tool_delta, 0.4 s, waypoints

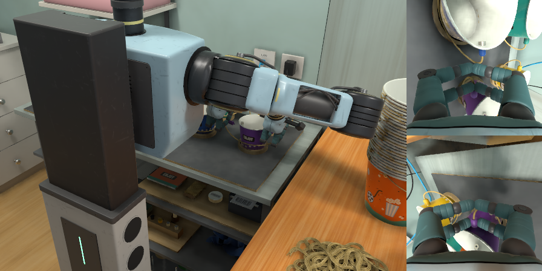R 244 637 1119, 16 86 48, -50 50 -71, 0, tips 19 -6 108, 19 7 108, -19 12 109, -19 -12 109. L 74 620 1188, 21 84 50, 52 -53 67, 0, tips 19 3 110, 19 -8 112, -19 -7 109, -19 7 109. Base. Camera 707, 0 50 87, 100 -1 0

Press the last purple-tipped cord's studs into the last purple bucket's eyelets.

Rt500501499i500499499m500497499r500503499 L498517520501502496500t500496497i500508495m500505497r500495496 B500500500
